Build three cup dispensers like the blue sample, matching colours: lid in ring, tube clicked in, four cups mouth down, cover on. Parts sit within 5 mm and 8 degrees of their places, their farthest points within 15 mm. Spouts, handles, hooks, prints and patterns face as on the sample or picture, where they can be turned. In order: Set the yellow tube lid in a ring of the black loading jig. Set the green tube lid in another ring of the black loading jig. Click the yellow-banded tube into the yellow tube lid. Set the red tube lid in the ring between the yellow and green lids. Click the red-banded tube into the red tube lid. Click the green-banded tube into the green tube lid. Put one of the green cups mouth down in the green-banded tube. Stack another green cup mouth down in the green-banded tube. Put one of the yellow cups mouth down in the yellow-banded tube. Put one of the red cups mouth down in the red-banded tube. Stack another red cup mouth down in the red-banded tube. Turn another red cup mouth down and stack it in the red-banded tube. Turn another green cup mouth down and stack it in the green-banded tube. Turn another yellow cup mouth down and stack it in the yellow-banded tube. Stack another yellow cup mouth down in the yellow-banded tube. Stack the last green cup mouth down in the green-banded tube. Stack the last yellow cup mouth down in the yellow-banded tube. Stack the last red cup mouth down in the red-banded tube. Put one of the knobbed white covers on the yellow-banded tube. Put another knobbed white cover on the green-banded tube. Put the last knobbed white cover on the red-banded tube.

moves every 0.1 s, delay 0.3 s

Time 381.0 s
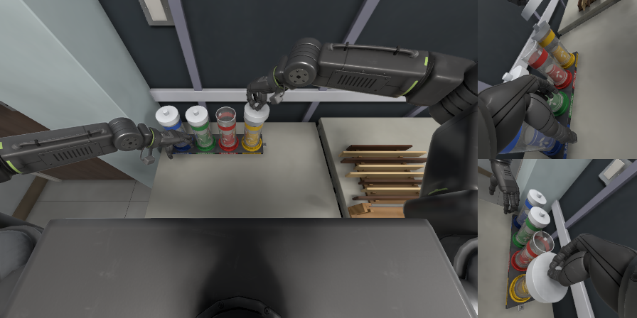C563 R508595349501600500422500563003t514531604i517541603m504552606r489545602l477546592e592543304 L445631326500600500421500438074t512504604i518417605m503417605r489417602l477417588e376556267 E500563

R469529512
R485532506
R497525502
hold
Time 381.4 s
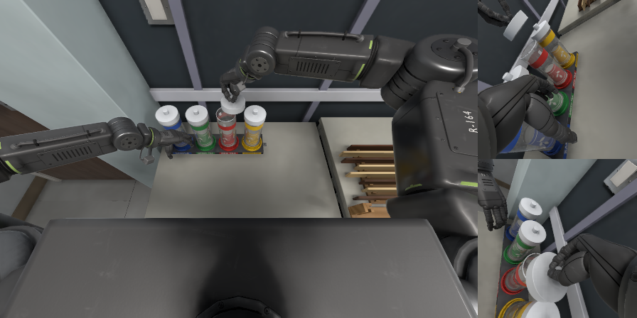C563 R490597357500600499423501564003t514531604i518541603m504552606r489545602l477545592e575545312 L445630326500600500421500438074t512504604i518417605m503417605r489417602l477417588e376556267 E500563

Rt496508497i500501500r501498500
hold
hold
Rm500490496
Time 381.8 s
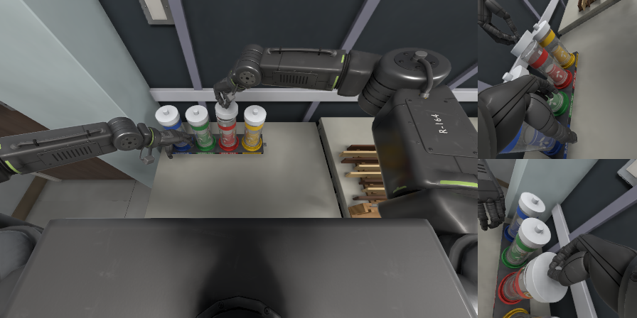C563 R487605358500600500423500564003t514531604i518541603m504552606r489545602l477545592e573549312 L445630326500600500421500438074t512504604i518417605m503417605r489417602l477417588e376556267 E500563

hold
R503499498
hold
hold
